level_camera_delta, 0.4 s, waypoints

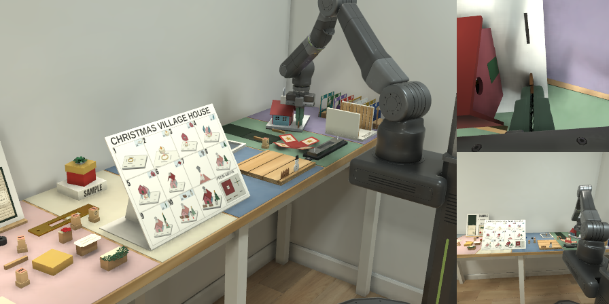R 301 693 2264, 0 100 0, 96 0 -28, 2. Base. Camera 1580, 1 34 94, 100 -2 0

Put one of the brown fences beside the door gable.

R499501500500500500517 B500500500
